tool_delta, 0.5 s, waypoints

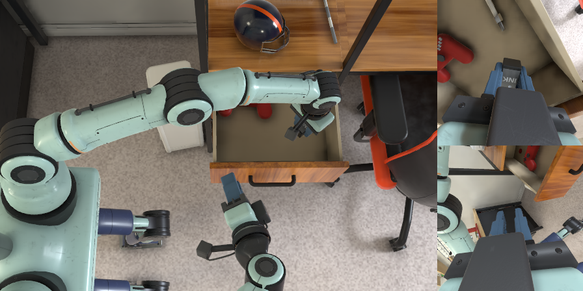R 24 917 201, -23 50 83, 38 84 -39, 20. L 218 1109 397, 0 100 0, 63 0 -78, 29. Camera 1795, 0 96 30, 100 0 0

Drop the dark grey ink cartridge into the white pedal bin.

R500500500500500500500 L368424423494483495471
